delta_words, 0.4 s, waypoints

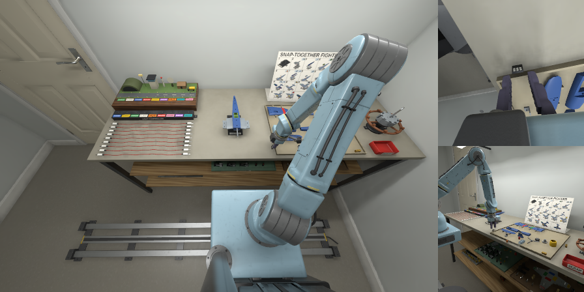R 305 678 425, 0 100 0, 4 0 100, 26. Base. Camera 722, 0 85 53, 100 0 0

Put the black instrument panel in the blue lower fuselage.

R down 21 away 1
